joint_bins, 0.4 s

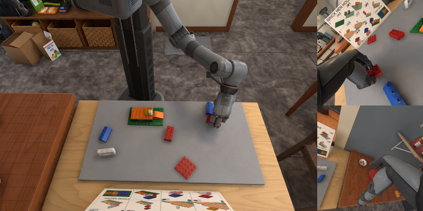R joints 97 40 -50 89 -112 102 -117, 526 43 476, 0 0 -100, 100 0 0, 96, tips 17 -13 122, 29 106 123, 6 107 125, -18 107 121. L joints -15 23 52 100 50 -77 -37, 294 651 55, 0 0 -100, -99 -16 0, 25, tips 17 -27 123, 26 -69 124, 6 -69 124, -13 -41 58. Torso joints 754. Base. Camera 768 633 743, -51 -27 -81, -45 89 -2

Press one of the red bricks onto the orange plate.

128 128 128 128 128 128 128 255 128 128 128 128 128 128 128 128 128 128 128 128 121 124 117 155 142 111 117 28 128 128 128 128 128 128 128 128 128 128 127 127 128 128 128 128
